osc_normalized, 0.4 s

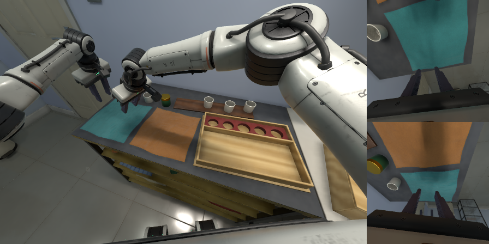R 582 189 118, 36 42 -84, -77 64 -1, 46. L 688 338 111, 24 24 -94, -86 51 -9, 46. Base. Camera 148 -8 471, 67 -6 -74, -10 -100 0

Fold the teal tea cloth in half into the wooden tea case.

[0.106, 0.135, -0.396, 0.013, 0.009, -0.054, 0.28, -0.026, 0.228, -0.177, 0.160, 0.039, -0.276, 0.29, 0.000, 0.000, 0.000]
